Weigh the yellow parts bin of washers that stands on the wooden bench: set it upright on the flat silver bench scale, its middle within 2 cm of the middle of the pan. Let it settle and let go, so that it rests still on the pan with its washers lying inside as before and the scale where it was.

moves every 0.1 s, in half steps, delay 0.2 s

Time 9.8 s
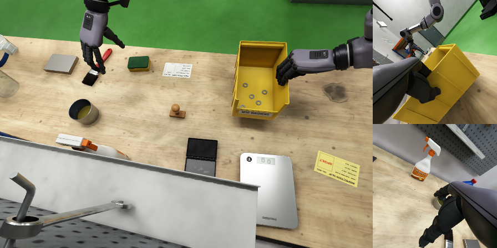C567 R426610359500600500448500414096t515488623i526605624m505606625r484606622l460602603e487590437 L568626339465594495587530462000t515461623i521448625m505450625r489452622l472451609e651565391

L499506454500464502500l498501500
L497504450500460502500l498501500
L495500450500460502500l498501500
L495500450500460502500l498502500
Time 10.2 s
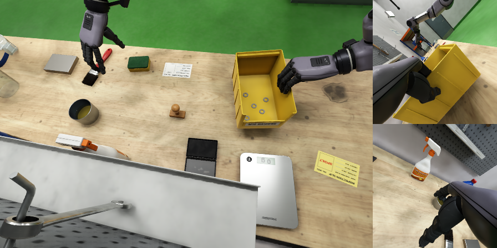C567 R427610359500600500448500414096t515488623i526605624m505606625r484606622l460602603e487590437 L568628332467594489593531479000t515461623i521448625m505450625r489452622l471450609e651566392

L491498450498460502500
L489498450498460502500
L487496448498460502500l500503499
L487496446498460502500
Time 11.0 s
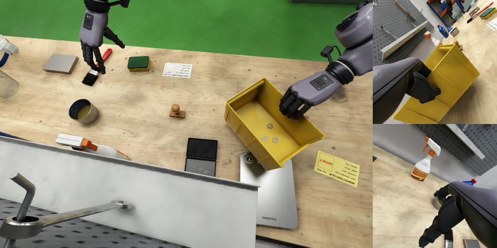C567 R427610359500600500448500414096t515488623i526605624m505606625r484606622l460602603e487590437 L565628310477594474589531533000t515461623i521448625m505450625r489452622l472451609e639580398

L477496439498460500500
L477496439496460500500
L477496437496460500500
L476496433498458500500
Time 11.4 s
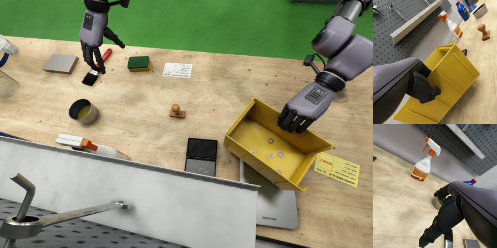C567 R426610359500600500448500414096t515488623i526605624m505606625r484606622l460602603e487590437 L561628298486594468576531557000t515461623i521448625m505450625r489452622l472451609e622591399

L474496433498460500500
L474496431496460500500
L474496433496462498500l499501500
L475498439498466498500
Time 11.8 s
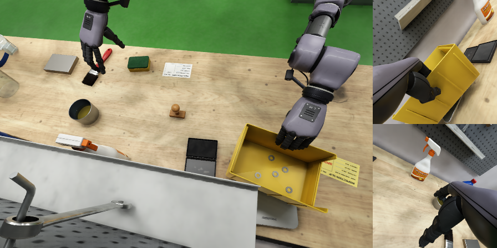C567 R426610359500600500448500414096t515488623i526605624m505606625r484606622l460602603e487590437 L557628284495594466556531577000t515461623i521448625m505450625r489452622l472452609e603595394

L481502452496472500500
L487506468496482500500
L492512482496490500500t505467482l499502499
L496516492
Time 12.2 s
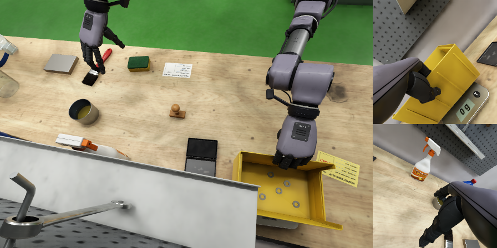C567 R426610359500600500448500414096t515488623i526605624m505606625r484606622l460602603e487590437 L553629272504594466536530588000t515461623i521448625m505450625r489452622l472451609e586593386

L500518498
L502516500m500511493l499501500
L502510498498500498500
L500504498
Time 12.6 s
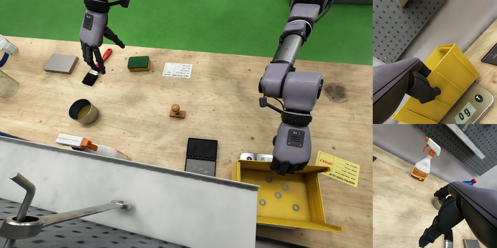C567 R427610359500600500448500414096t515488623i526605624m505606625r484606622l460602603e487590437 L552633270506594465533531589000t516461623i521448625m505451625r489452622l472451609e583592384

hold
L500502500
Ll499501500
Ll499501500
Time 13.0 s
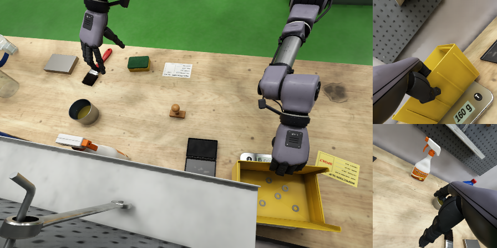C567 R426610359500600500448500414096t515488623i526605624m505606625r484606622l460602603e487590437 L552635270506593465533531589000t516461623i521448625m505451624r489452622l472451609e583592384

Ll499502499
L500504500t502482493i499511495m500506497r500502499l499501500
Lt500501500i500501500m500501500r500501500l500499500
L500506500i500499500m500499500r500499500
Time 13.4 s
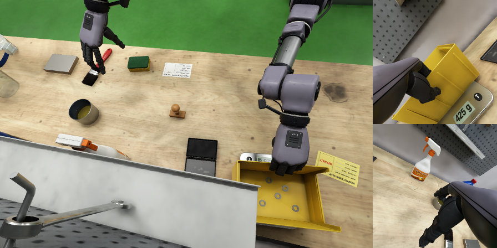C567 R426610359500600500448500414096t515488623i526605624m505606625r484606622l460602603e487590437 L552635270506593465533531589000t516461623i521448625m505451624r489452622l472452609e583592384

Ll500499500
Lt500500499i500499500m500499500r500498500l500498500
Li500499500m500499500r500498500
Lt500504500i501495500m500494500r500495500l499495500
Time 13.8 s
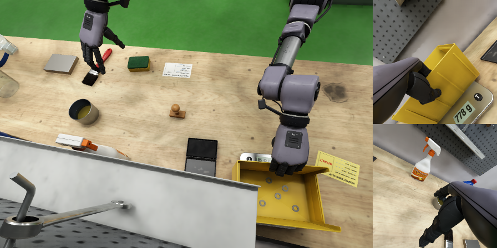C567 R426610359500600500448500414096t515488623i526605624m505606625r484606622l460602603e487590437 L552635269506593465533532589001t516463623i521446625m505449625r489451622l471451609e583592384

Lt500509501i501489500m500488500r499493499l498489501
L500486500t500512501i501487500m500486500r499484500l497487501
L500460500t500512501i501488500m500487500r499487500l497486500
L502434502t499511501i501490500m500488501r499487500l497485499
